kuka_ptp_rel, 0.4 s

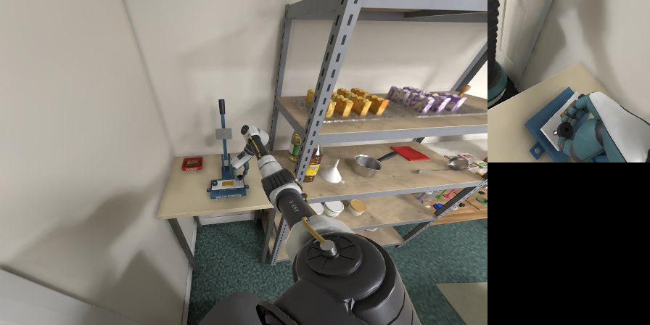R joints 49 38 47 62 -102 -87, 507 -472 82, 0 0 -100, 34 94 0, 21, tips 15 27 124, 24 64 125, 6 63 125, -10 43 56, -22 42 51. Torso joints 393. Base. Head -44 38. Camera 61 -66 658, 56 -54 -63, -69 -72 1

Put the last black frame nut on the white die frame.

PTP_REL {A1 -0.27, A2 -0.46, A3 -1.39, A4 -0.61, A5 1.08, A6 -1.93}
GRIP(6.8)
